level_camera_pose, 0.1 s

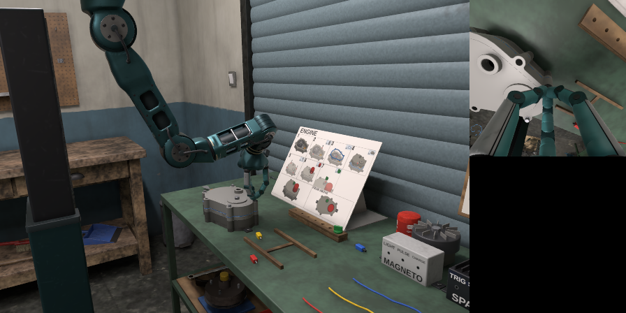R 45 415 1169, 0 100 0, 47 0 -88, 0, tips 0 -8 153, 4 2 151, -7 4 153. Base. Camera 520, -1 24 97, 100 5 0
R511604542500600500547500412000t500500500i500500500m500500500 B500500500

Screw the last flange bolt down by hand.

R511606542500600499500499400003t500517489i482490488m520488486
